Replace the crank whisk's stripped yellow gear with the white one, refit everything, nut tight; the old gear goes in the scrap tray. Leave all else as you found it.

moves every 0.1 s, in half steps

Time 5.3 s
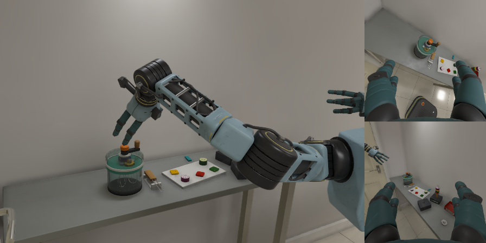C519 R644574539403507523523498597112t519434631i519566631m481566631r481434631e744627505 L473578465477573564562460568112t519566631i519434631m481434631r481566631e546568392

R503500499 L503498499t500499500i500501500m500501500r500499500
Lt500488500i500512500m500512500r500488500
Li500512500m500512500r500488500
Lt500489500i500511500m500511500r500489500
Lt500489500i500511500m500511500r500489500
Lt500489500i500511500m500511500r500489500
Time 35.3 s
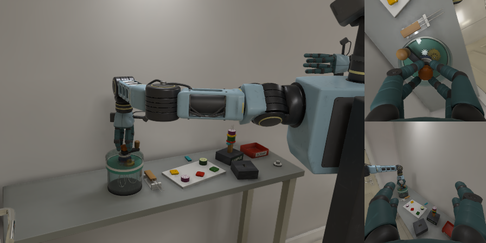C519 R619542550404507527527498596112t519434631i519566631m481566631r481434631e717595511 L454619519500600500488500401009t520516630i519490631m481484630r481514631e491558452

L502488496502638501500
L504490497500642500500i500501500
L504494497500642500500
L503498499500642500500i500503500
L503500499500642500500i500503499
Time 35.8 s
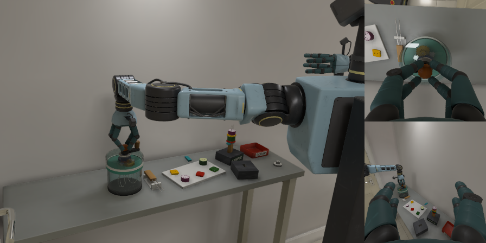C519 R619542550404507527527498596112t519434631i519566631m481566631r481434631e717595511 L454618519500600500408500461010t520516630i519490631m481484630r481514630e491557452

L503498499500642500500i500502499
L503498499500642500500
L501498498500642500500
L501498498502642501500
L501498498502642501500i500503499
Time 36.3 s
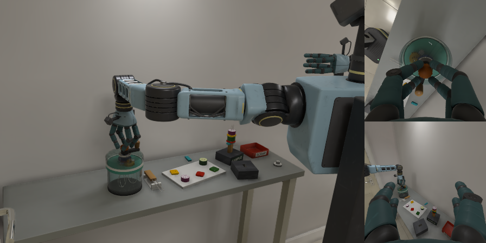C519 R619542550404507527527498596112t519434631i519566631m481566631r481434631e717595511 L454618519500600500421501561010t520516630i519489631m481484630r481514630e491558452

L501498498502642501500i500504499
L503498499499642502500
L503498499499642502500
L503498499500642500500
L504498497500642500500i500504499
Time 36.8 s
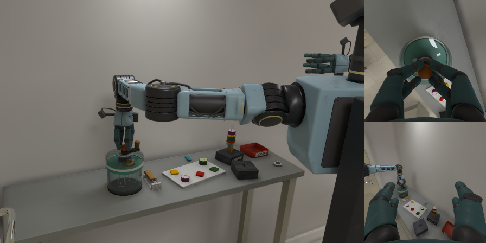C519 R619542550404507527527498596112t519434631i519566631m481566631r481434631e717595511 L454618519500600499514501599009t520516630i519490631m481484630r481514630e491558452

L504498497500642500500
L504498497502642501500i500504498
L504498500501644498500
L504498500501644498500
L504498500500642500500
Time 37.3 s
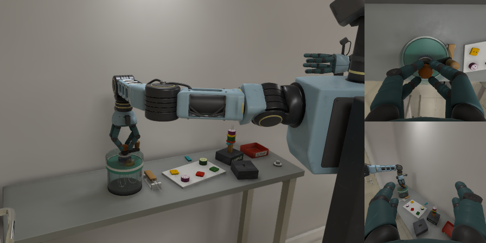C519 R619542550404507527527498596112t519434631i519566631m481566631r481434631e717595511 L454618519500600500593500536009t520516630i519490631m481484630r481514630e491557452

L503498499500642500500
L504496497500642500500
L502498496500642500500
L502498496500642500500
L502498496500634500500
